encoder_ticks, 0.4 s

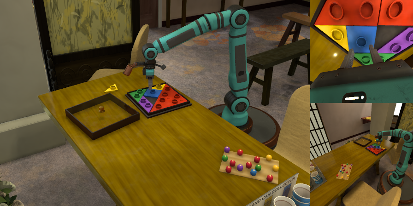R joints 26 3 111 1 67 13, 595 -261 70, -1 2 -100, 64 77 1, 45. Base. Camera 1700 1205 1041, -53 -68 -51, -79 61 0
2349,2080,3306,2061,2815,2197,45,0,0,2048

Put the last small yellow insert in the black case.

2389,2166,3194,2053,2840,2201,45,0,0,2048
